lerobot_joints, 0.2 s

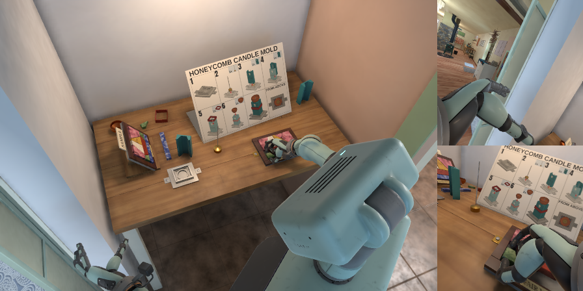R joints -22 33 16 98 62 -42 30, 326 -485 15, 32 34 -88, 82 -56 8, 17, tips 14 18 90, 14 58 91, 5 38 53. L joints 4 22 -13 143 14 -73 121, 430 172 329, 71 -65 -28, -70 -71 -12, 81, tips 13 10 103, 18 -89 104, 3 -89 105. Torso joints 387. Base. Camera 47 262 1077, 35 -51 -79, -82 -57 0
{"right_j1.pos": -22.3, "right_j2.pos": 32.5, "right_j3.pos": 16.4, "right_j4.pos": 97.7, "right_j5.pos": 62.3, "right_j6.pos": -42.3, "right_j7.pos": 30.1, "right_grip.pos": 21, "right_thumb_x.pos": 14.0, "right_thumb_y.pos": 17.9, "right_thumb_z.pos": 90.0, "right_index_x.pos": 14.1, "right_index_y.pos": 58.0, "right_index_z.pos": 91.4, "right_middle_x.pos": 5.3, "right_middle_y.pos": 37.6, "right_middle_z.pos": 52.6, "left_j1.pos": 3.5, "left_j2.pos": 21.7, "left_j3.pos": -13.5, "left_j4.pos": 142.9, "left_j5.pos": 14.4, "left_j6.pos": -72.7, "left_j7.pos": 120.6, "left_grip.pos": 100, "left_thumb_x.pos": 12.7, "left_thumb_y.pos": 10.3, "left_thumb_z.pos": 103.3, "left_index_x.pos": 17.8, "left_index_y.pos": -89.0, "left_index_z.pos": 104.3, "left_middle_x.pos": 3.4, "left_middle_y.pos": -89.5, "left_middle_z.pos": 105.3, "t1.pos": 387.3, "forward.pos": 0.0, "left.pos": 0.0, "turn_left.pos": 0.0}

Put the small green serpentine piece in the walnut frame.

{"right_j1.pos": -24.5, "right_j2.pos": 29.6, "right_j3.pos": 16.4, "right_j4.pos": 98.4, "right_j5.pos": 59.6, "right_j6.pos": -31.2, "right_j7.pos": 20.8, "right_grip.pos": 23, "right_thumb_x.pos": 13.7, "right_thumb_y.pos": 18.1, "right_thumb_z.pos": 90.3, "right_index_x.pos": 13.6, "right_index_y.pos": 60.8, "right_index_z.pos": 92.6, "right_middle_x.pos": 5.3, "right_middle_y.pos": 37.6, "right_middle_z.pos": 52.5, "left_j1.pos": 3.5, "left_j2.pos": 21.7, "left_j3.pos": -13.5, "left_j4.pos": 143.0, "left_j5.pos": 14.5, "left_j6.pos": -72.7, "left_j7.pos": 120.6, "left_grip.pos": 100, "left_thumb_x.pos": 12.7, "left_thumb_y.pos": 10.3, "left_thumb_z.pos": 103.3, "left_index_x.pos": 17.8, "left_index_y.pos": -89.0, "left_index_z.pos": 104.3, "left_middle_x.pos": 3.4, "left_middle_y.pos": -89.4, "left_middle_z.pos": 105.3, "t1.pos": 387.2, "forward.pos": 0.0, "left.pos": 0.0, "turn_left.pos": 0.0}
